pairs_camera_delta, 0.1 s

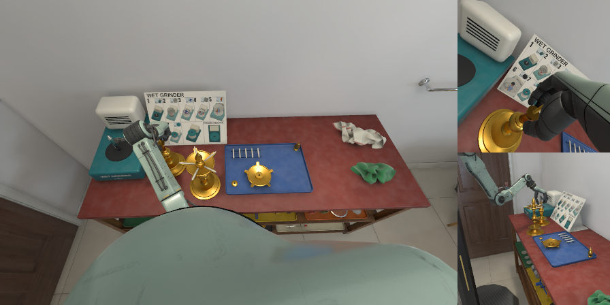R -311 -43 904, 1 54 84, 3 -84 54, 36, tips 19 28 149, 31 83 150, 8 83 150, -13 49 78. Base. Head -23 57. Camera 939, 0 -55 -84

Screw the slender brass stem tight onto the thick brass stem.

position x=+1 y=-1 z=-1 rotation rx=+0.0 ry=-9.7 rz=-13.9 grip=-1 thumb thumb_x=+0 thumb_y=+0 thumb_z=+0 index index_x=+0 index_y=-1 index_z=+0 middle middle_x=+0 middle_y=+0 middle_z=+0 ring ring_x=+0 ring_y=+0 ring_z=+0 | base forward=+0 left=+0 turn_left=+0.0
